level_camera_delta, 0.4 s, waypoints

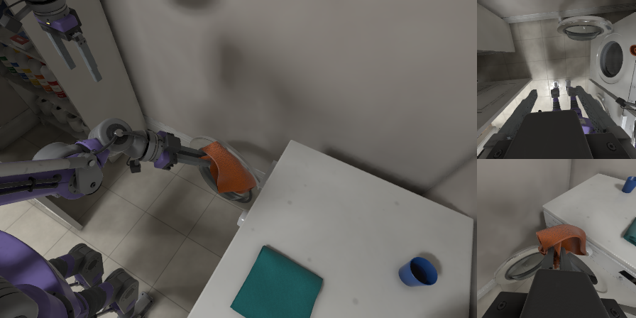R -70 579 394, 74 64 23, 22 10 -97, 10. L -373 432 557, 0 100 0, 87 0 -49, 80. Camera 1527, 3 82 57, 100 -3 0

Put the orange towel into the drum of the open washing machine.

R469585509493534502495 L500500500500500500500
